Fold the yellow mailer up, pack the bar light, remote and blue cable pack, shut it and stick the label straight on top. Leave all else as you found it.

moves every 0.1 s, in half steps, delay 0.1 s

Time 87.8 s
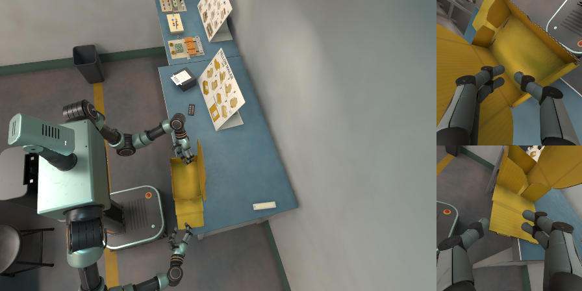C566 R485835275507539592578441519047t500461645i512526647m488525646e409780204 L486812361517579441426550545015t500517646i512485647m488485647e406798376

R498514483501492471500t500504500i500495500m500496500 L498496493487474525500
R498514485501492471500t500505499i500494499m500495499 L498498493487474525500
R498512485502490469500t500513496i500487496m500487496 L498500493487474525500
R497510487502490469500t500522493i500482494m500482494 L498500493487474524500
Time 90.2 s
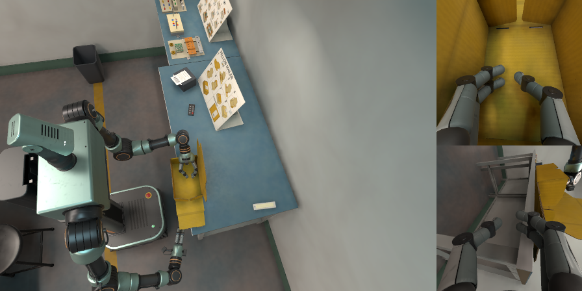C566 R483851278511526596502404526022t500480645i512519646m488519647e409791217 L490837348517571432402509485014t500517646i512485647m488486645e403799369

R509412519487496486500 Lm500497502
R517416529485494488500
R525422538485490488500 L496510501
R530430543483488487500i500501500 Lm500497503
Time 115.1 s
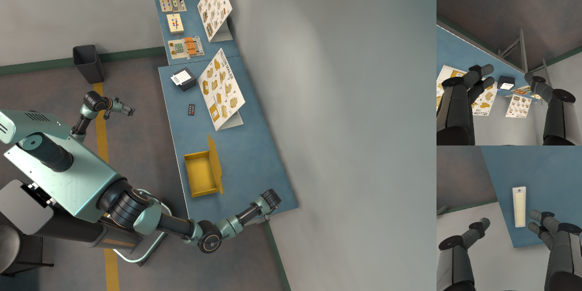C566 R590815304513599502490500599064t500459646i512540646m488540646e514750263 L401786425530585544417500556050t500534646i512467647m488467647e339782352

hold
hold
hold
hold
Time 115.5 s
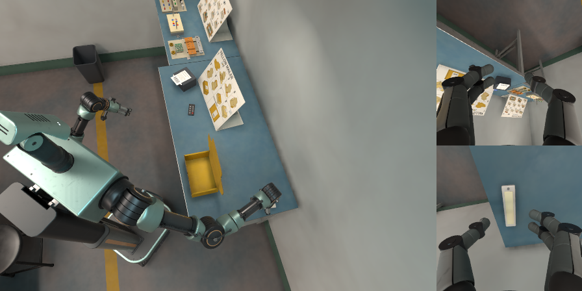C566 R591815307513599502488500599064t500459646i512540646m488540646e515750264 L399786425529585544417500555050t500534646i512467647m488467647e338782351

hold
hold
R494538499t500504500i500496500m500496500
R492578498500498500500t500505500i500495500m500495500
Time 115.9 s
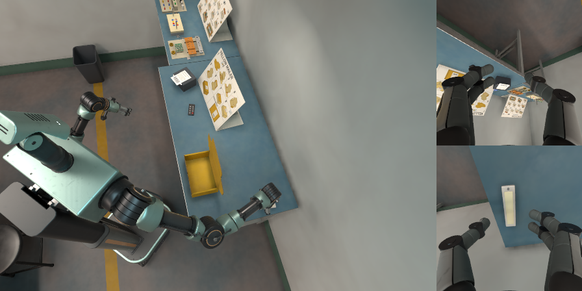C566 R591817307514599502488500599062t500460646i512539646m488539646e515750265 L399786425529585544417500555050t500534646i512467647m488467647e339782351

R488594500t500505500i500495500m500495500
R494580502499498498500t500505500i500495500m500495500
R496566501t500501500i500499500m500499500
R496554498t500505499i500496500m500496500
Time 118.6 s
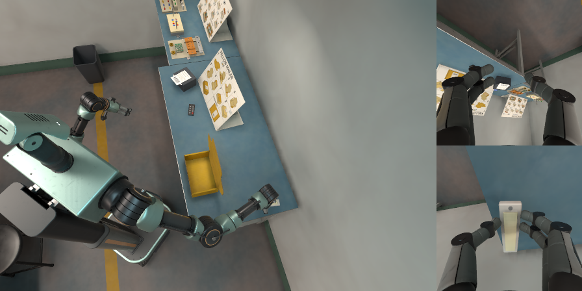C566 R590816307514599502487500599029t500478645i512526646m488524647e515750263 L399786425529585544417500555050t500534646i512467647m488467647e339782351

hold
hold
R474492481490490495500
R449488462478480488500
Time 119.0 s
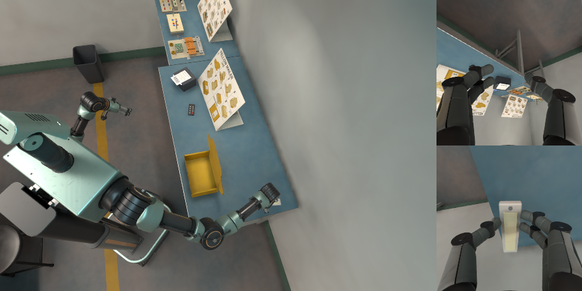C566 R589815307514599501486501599029t500478645i512526646m488524647e514750261 L399786425529585544417500555050t500534646i512467647m488467647e339782351

R434488450471476485500
R432488451471476488500
R429488458471476488500
R424490464472476490500
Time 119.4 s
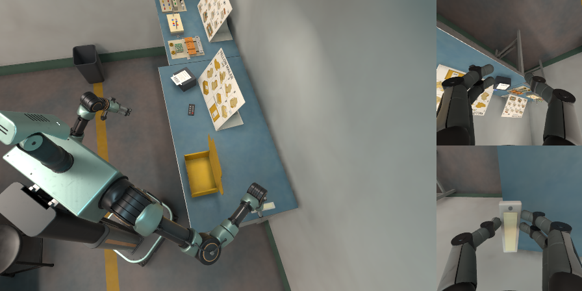C566 R577813297524596485471522593029t500478645i512526646m488524647e510745244 L399786424529585544417500555050t500534646i512467647m488467647e338782351

R408490472476476492500
R392490477480476494500
R387492488486480497500
R385498499493486500500
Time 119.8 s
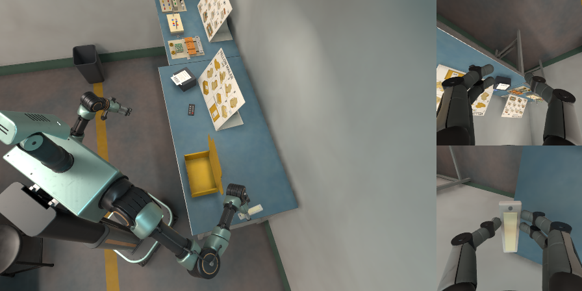C566 R558812291534591475458539582029t500478645i512526646m488524647e509736234 L399786425529585544417500555050t500534646i512467647m488467647e339782351

R387502514502494503500
R390508526512502507500
R390508533518506510500m500488496
R393508537521510510500
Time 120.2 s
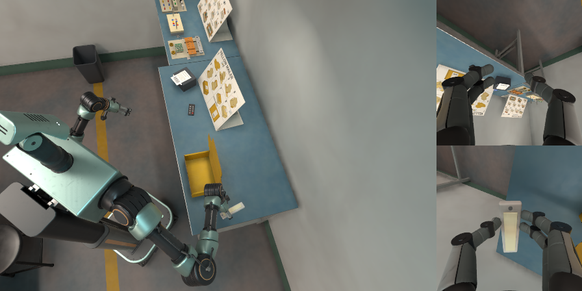C566 R535813295533592479454535582029t500478645i512526646m488524647e503741230 L399786425529585544417500555050t500534646i512467647m488467647e339782351

R398504541522516512500
R405502548523522514500
R412500552526526514500
R417500556527526516500
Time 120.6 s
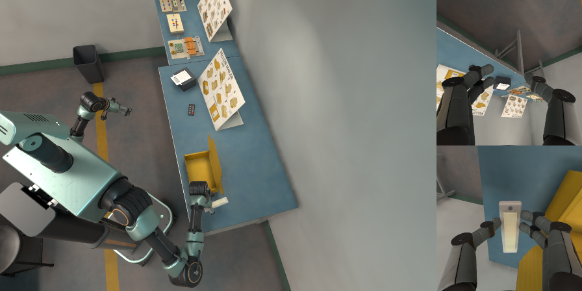C566 R515814304523597491463518591029t500478645i512525646m488524647e489756231 L399786425529585544417500555050t500534646i512467647m488467647e339782351

R432500564523522514500
R447500573518518510500
R464500581510510505500
R479500585504504502500
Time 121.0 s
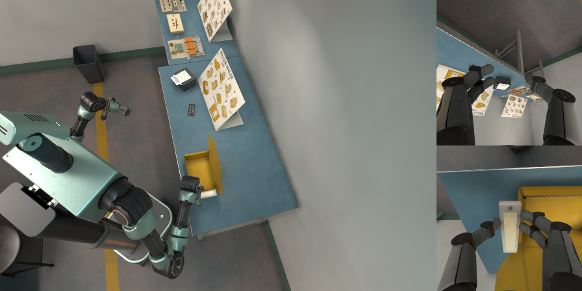C566 R502814318514599503476500597029t500478645i512525646m488524647e468774245 L399786425529585544417500555050t500534646i512467647m488467647e339782351

R490502595
R496504600
R497524583
R498550549
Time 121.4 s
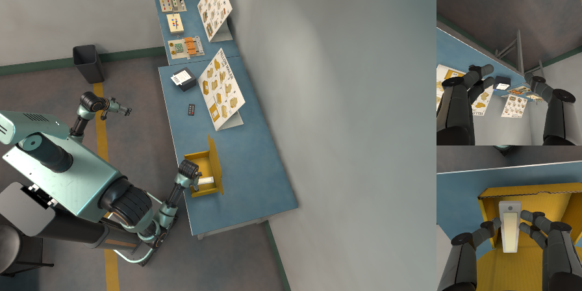C566 R500816338513599504477500597029t500478645i512525646m488524647e452783274 L399786425529585544417500555050t500534646i512467647m488467647e339782351

R499574517
R499586503
R501578497
R501560497
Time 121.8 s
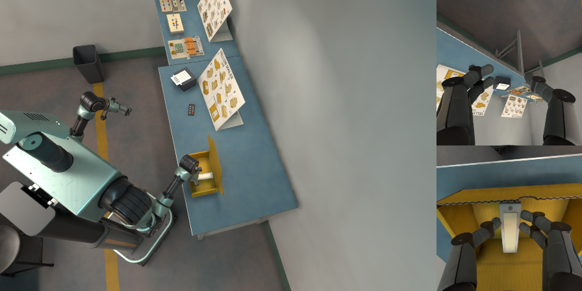C566 R500831343513599503477500597029t500478645i512525646m488524647e449783275 L399786425529585544417500555050t500534646i512467647m488467647e339782351

R499536498
R499516498
hold
Ri500496500
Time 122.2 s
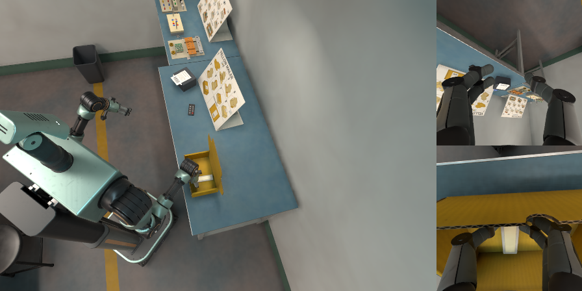C566 R500838343514599504477500597029t500478645i512525646m488524647e449783274 L399786425529585544417500555050t500534646i512467647m488467647e339782351

hold
Rt500505499i500498500m500495499
Rt500499500i500500499m500501500
Rt500498500i500502500m500502500
Rt500497500i500503500m500503500
Rt500497500i500504501m500504500
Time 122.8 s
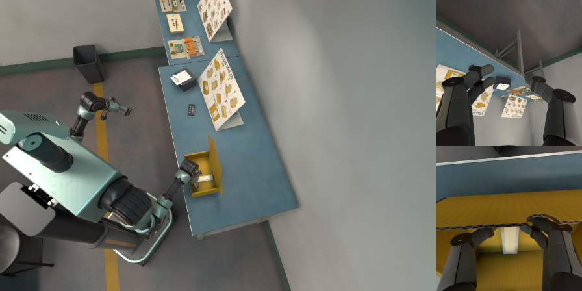C566 R500838343514599504477500597032t500476646i512526645m488526647e449783274 L399786425529585544417500555050t500534646i512467647m488467647e339782351

Rt500491500i500509501m500506500
Rt500490500i500511501
Rt500494500i500512501
R499500498t500499500i500511501m500501500
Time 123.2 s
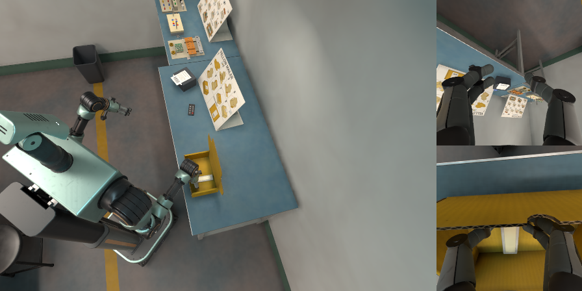C566 R500838343514599504477500597047t500467646i512531645m488531647e449783274 L399786425529585544417500555050t500534646i512467647m488467647e339782351

Ri500510502
hold
hold
hold
R499460498
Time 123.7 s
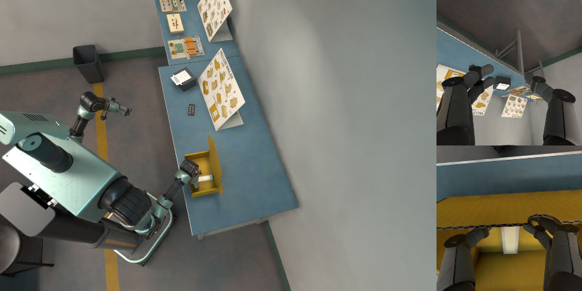C566 R500838342513599504477499597049t500467646i512536646m488532647e449783274 L399786425529585544417500555050t500534646i512467647m488467647e339782351

R499418498
R500394500i500497500
R501398497499498498500i500491499 L493500500500498500500t500504500i500496500m500496500
R503430501501492497500 L468508514494486499500t500510500i500490500m500490500
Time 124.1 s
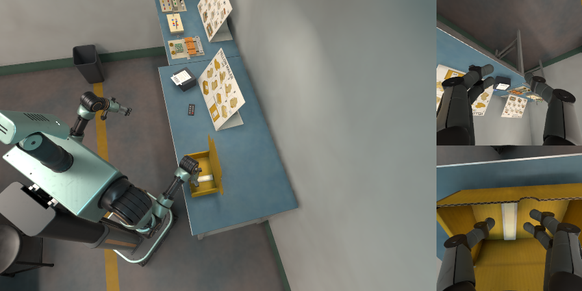C566 R500822343514599504476499597051t500467646i512539647m488532647e450784276 L399786425529585544416500555050t500535646i512467647m488467647e338782351

R503466505503486493500 L441518531489472498500m500490500
R501488509505482492500 L425522542486464497500
R499490510506480491500 L420524543486462497500
R503490508506482491500i500499500 L425522539486462497500
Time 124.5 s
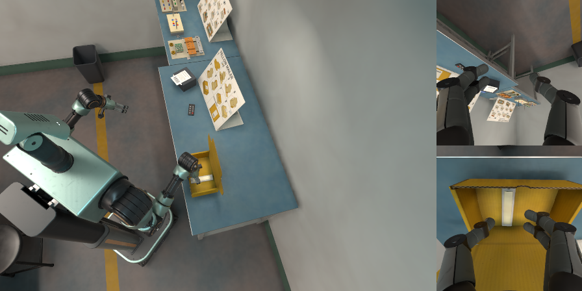C566 R501815344517598508466498594047t500467646i512532647m488532647e449784276 L387790432521588543407504537069t500544646i512458647m488458647e313771366

R507490507506482491500 L427522538487462499500
R506490506506482491500 L428522540489464498500
R506490506508480490500 L426524541488464496500
R504490507508480490500 L425522539486462497500
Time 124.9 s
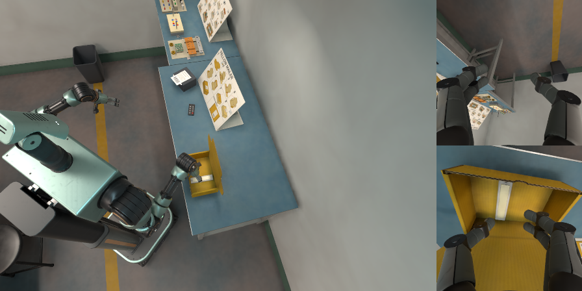C566 R502813346522596515454497589047t500467646i512532647m488532647e447783274 L371795440512591539401508511070t500544646i512457647m488457647e296751377

R505488508506482491500 L425522539486462497500
R505490508506482491500 L426522541486464497500
R504490507506482491500 L426522541487464499500
R504490507506480491500 L426522541487464499500
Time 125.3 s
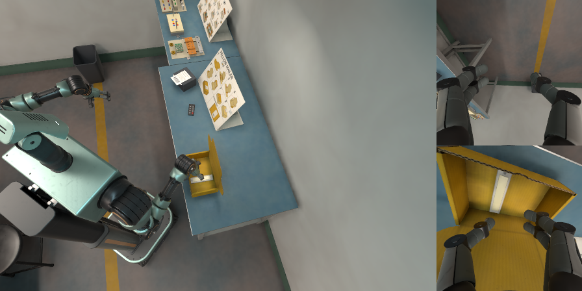C566 R503811348526594523442496582047t500467646i512532647m488532647e447783272 L356801449504595532402510483070t500544646i512457647m488457647e290737383

R506488506506482491500 L427522538487464499500
R506490506506482491500 L424522540487462499500
R506490506508480490500 L425522542487462499500
R504490507508480490500 L426522541487464499500
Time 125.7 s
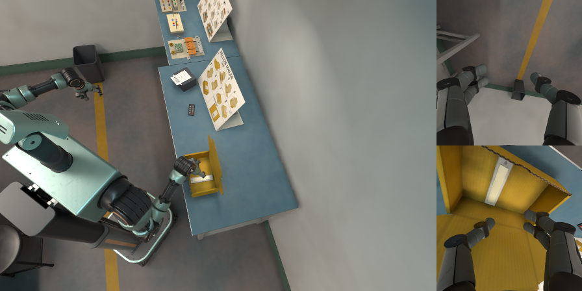C566 R504809350528591530432497573047t500467646i512532647m488532647e448783269 L340806458498597523410508457070t500544646i512457647m488457647e290736385

R506490506506482491500 L424522540486462497500
R507490507506482491500 L425522539489464498500
R507490507506480491500 L422524541489462498500
R504490507507480493500 L425524542488462500500
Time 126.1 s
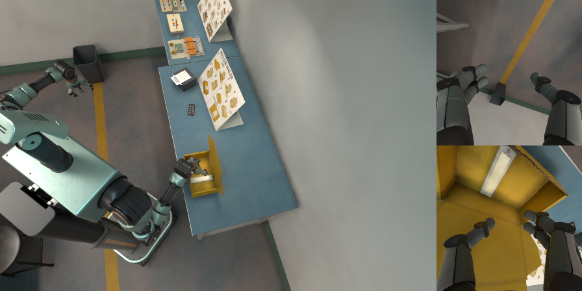C566 R505807353530588538422499563047t500467646i512532647m488532647e450782265 L324811467496599512425505434070t500544646i512457647m488457647e296742388

R506490506507484493500 L431520538488466500500
R505492504504490495500 L457514521493478500500
hold
R501498497502498499500
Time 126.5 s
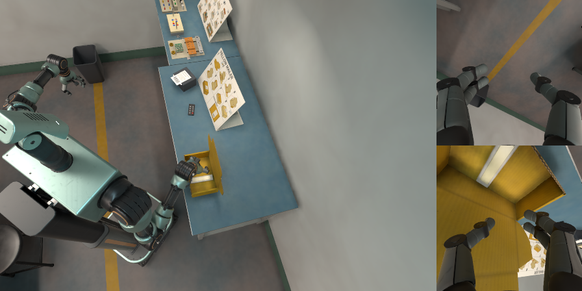C566 R506805354529585544416501555047t500467646i512532647m488532647e453782263 L313815473495600504439500421070t500544646i512457647m488457647e303746392

hold
hold
hold
hold
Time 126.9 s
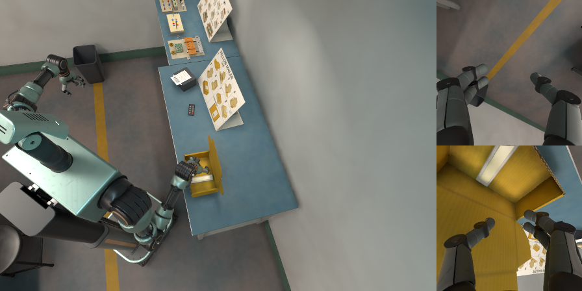C566 R506805354529585544416501554047t500467646i512532647m488532647e453782262 L313815473494600505439500421070t500544646i512457647m488457647e303745392

hold
R502500496
L501496497
R502500496
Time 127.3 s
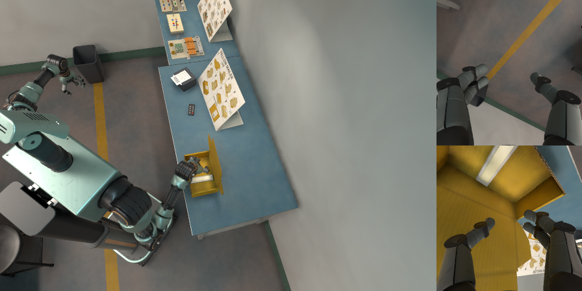C566 R506805354529585544416501555047t500467646i512532647m488532647e454782261 L313815473494600505439500421070t500544646i512457647m488457647e303745392

hold
hold
B500500498
B500500491
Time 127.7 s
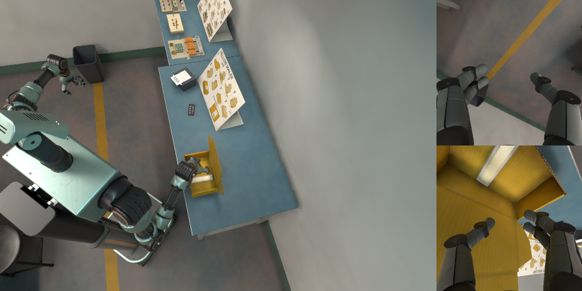C566 R506806354529585544416501555047t500467646i512532647m488532647e454782261 L313815473494600505439500421070t500544646i512457647m488457647e303745392

B500500480
B500500469
B500500459
B500499451
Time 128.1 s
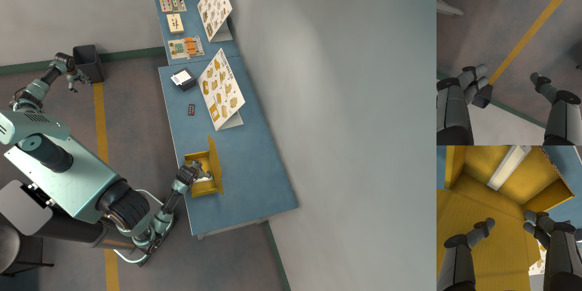C566 R510806344533585542421501561047t500467646i512532647m488532647e451782256 L327815479495600505433500426070t500544646i512457647m488457647e311745399

B500499442
B500499433
L500496497 B500500428
B500499423
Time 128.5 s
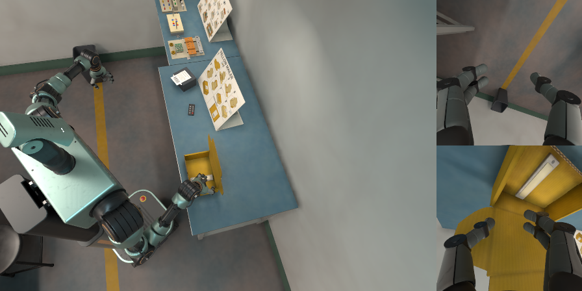C566 R517806322540585535433500574047t500467646i512532647m488532647e443782246 L361815487496600506420500439070t500544646i512457647m488457647e331746412

B500499417
B500499415
B500500414
B500499414
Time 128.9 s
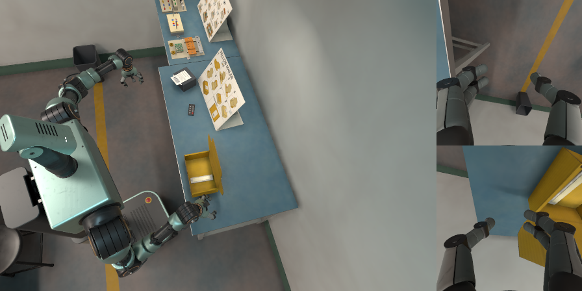C566 R520806291547585525453500588047t500467646i512532647m488532647e429782235 L408815489497600507408500460070t500544646i512457647m488457647e361746423

B500499418
B500499421
B500500427
B500500430
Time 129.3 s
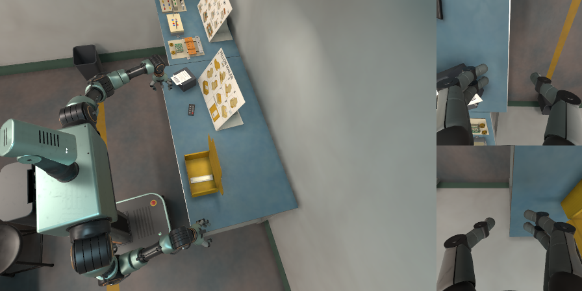C566 R516806262552585513474500597047t500467646i512532647m488532647e414782228 L451815480499600507402500482070t500544646i512457647m488457647e390746427

B500500440
B500499447
B500499457
B500499467
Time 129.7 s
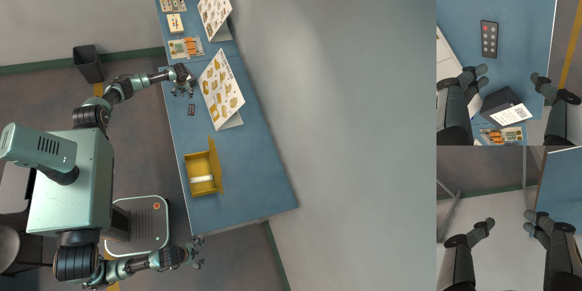C566 R509806243553585505489500599047t500467646i512532647m488532647e404782226 L479815468500600507400500498070t500544646i512457647m488457647e410746425

B500500477
B500500488
hold
hold
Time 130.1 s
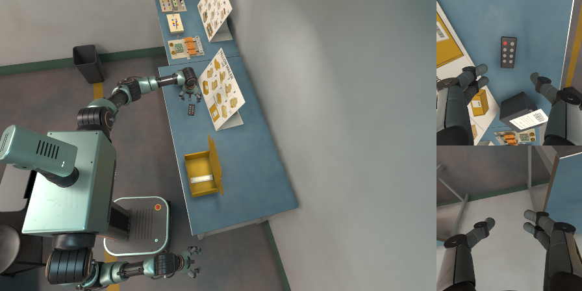C566 R506806238553585503494501600047t500467646i512532647m488532647e400782225 L487815464500600507400500502070t500544646i512457647m488457647e416746424

hold
hold
L498504496t500499500i500501500m500501500
L500538494t500495500i500505500m500505500
L503574490500502500500
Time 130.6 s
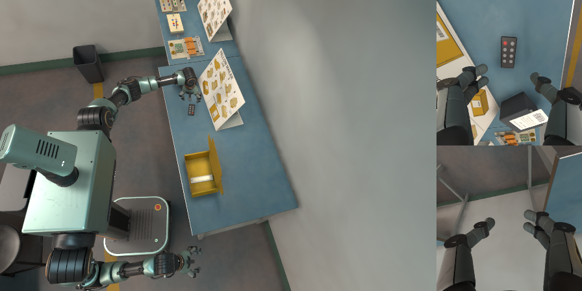C566 R506806238553585503494501600047t500467646i512532647m488532647e401782225 L487816464500600507400500502069t500544646i512458647m488457647e417747423

L505590488t500495500i500505500m500505500
L504582492500502500500t500495500i500505500m500505500
L502568496i500503500m500503500
L498552498i500502500m500503500
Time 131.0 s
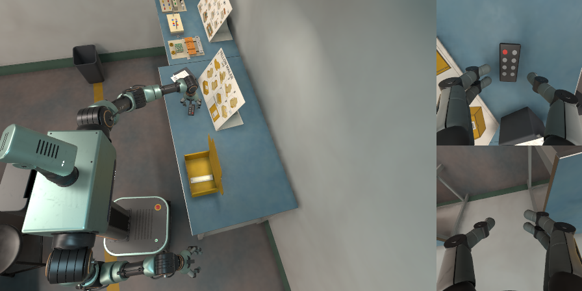C566 R506806238553585503494501600047t500467646i512532647m488532647e401782225 L488834463500600506400500503056t500537646i512464647m488464647e425755416

L496528498t500495499i500504499m500504499
L498508498t500499500i500501500m500501500
hold
Lt500502500
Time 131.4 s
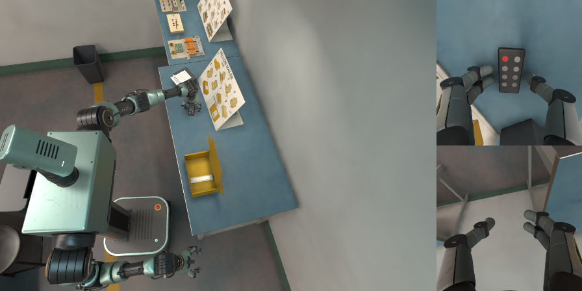C566 R506806238553585503494501600047t500467646i512532647m488532647e401782225 L488839463501600507400501503051t500534645i512466646m488466647e427756414

Lt500496500i500504501m500504500
Lt500488500i500511501m500512500
Li500511501m500512500
Lt500495500i500512500m500506500
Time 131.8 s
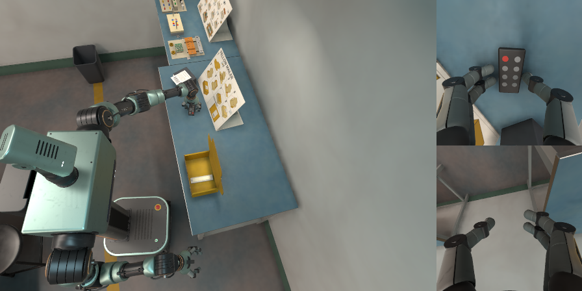C566 R506806238553585503494500600047t500467646i512532647m488532647e401782225 L489839463501600507400501503038t500526646i512469647m488473647e427755414

Lt500498499i500502499m500502499
Lt500494498i500501499m500506498
Lt500489496i500504498m500509497
Lt500489497i500506499m500510498
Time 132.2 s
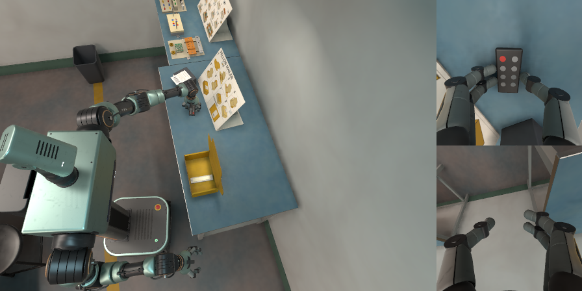C566 R506806238553585503494500600047t500467646i512532647m488532647e401782225 L488839463501600507400501503035t500524645i512471646m488473647e427756414

Li500507499m500511497
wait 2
L494486498
L492464498
L496432500
L496410498
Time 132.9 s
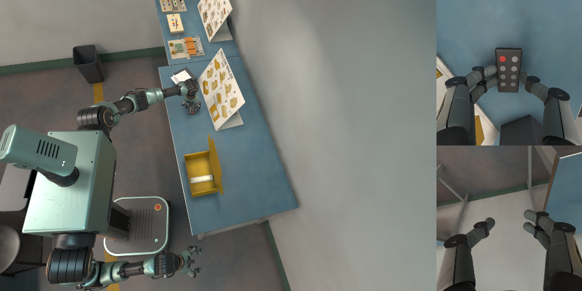C566 R506806238553585503494501600047t500467646i512532647m488532647e401782225 L487832463500600507400500503035t500525645i512472646m488473646e422754417

L498400498
L498406498
L500436498
hold
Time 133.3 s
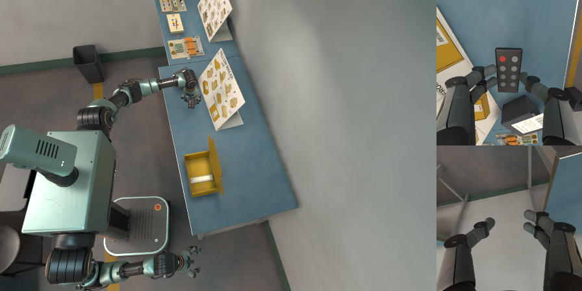C566 R506806238553585503494501600047t500467646i512532647m488532647e401782225 L488815463500600507400500503035t500525645i512472646m488473646e416746424

hold
L498498498
L498496492500502500500
L498496466500516500500
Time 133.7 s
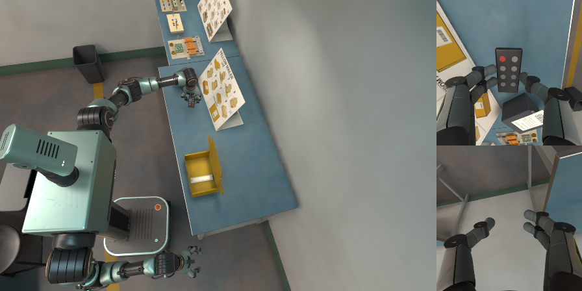C566 R506806238553585503494501600047t500467646i512532647m488532647e401782225 L488815462500600507400500504035t500525645i512472646m488473646e416746424

L498496436500530500500
L499498420500536500500
L501496418500538500500
L501496418500538500500
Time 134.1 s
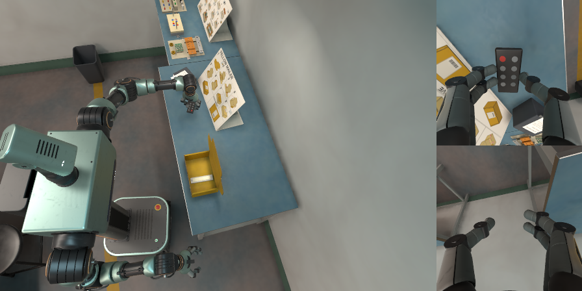C566 R506806238553585503494501600047t500467646i512532647m488532647e401782225 L488815448502600507404500526035t500525645i512472646m488473646e411747424

L501496416500538500500
L501498418498538500500
L501498418498538500500
L501498420500538500500
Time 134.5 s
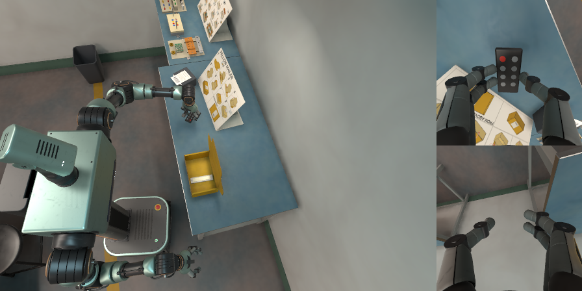C566 R506806238553585503494501600047t500467646i512532647m488532647e401782225 L489815432504600506415500552035t500525645i512472646m488473646e407750422

L501496418500538500500
L501496418498538500500
L501498418498536500500
L501498416500538500500
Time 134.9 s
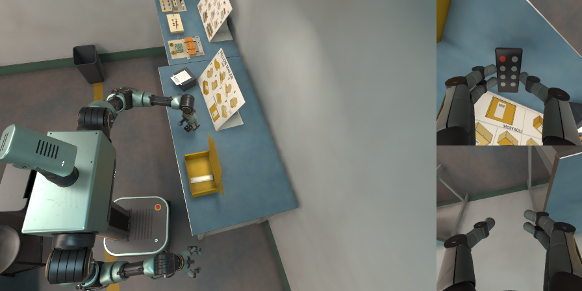C566 R506806238553585503494501600047t500467646i512532647m488532647e401782225 L489815415505600505431500573035t500525645i512472646m488473646e407758416

L501496418500538500500
L501496418500538500500
L503498422500536500500
L505498422500538500500
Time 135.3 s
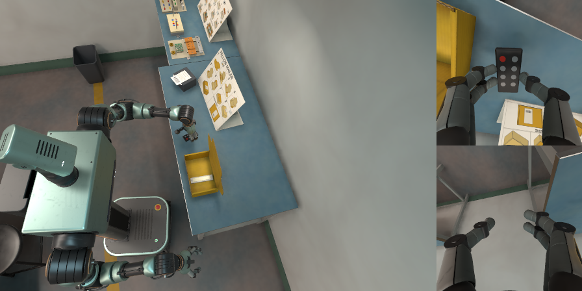C566 R506806238553585503494501600047t500467646i512532647m488532647e401782225 L490814399506600503453500588035t500525645i512472646m488473646e408768404

L506498424500538500500
L511498422500532500500
L519498415500524500500
L530500404500514500500
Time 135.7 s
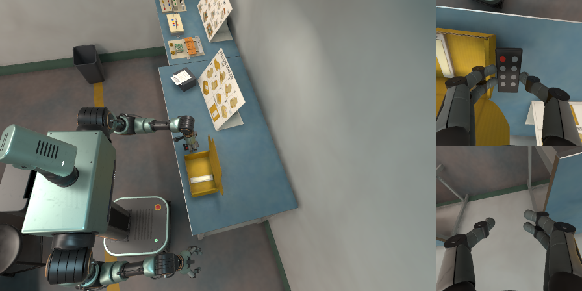C566 R506806238553585503494501600047t500467646i512532647m488532647e401782225 L492814382507600502475500597035t500525645i512472646m488473646e412778385

L540500400
L546506405
L543516420
L527542450
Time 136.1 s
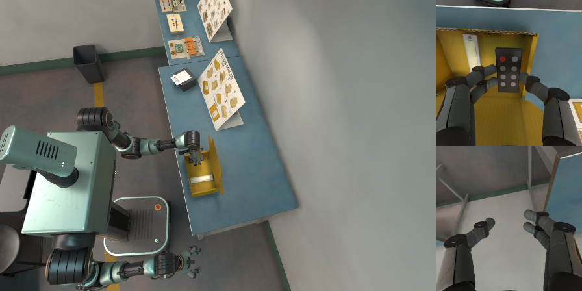C566 R506806238553585503494500600047t500467646i512532647m488532647e401782225 L501816363507600502477500597035t500525645i512472646m488473646e422782359

L511566477
L498578496
L496578500
L498566502
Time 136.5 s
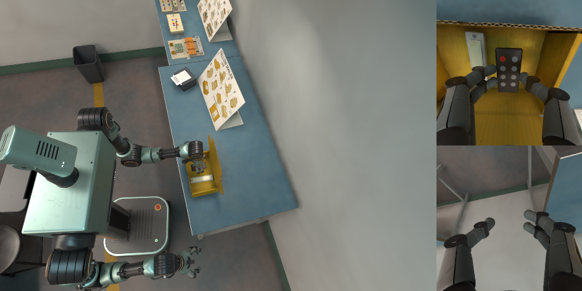C566 R506806238553585503494500600047t500467646i512532647m488532647e401782225 L503831360507600502477500597035t500525645i512472646m488473646e420782355

L500550502
L498526500
hold
hold
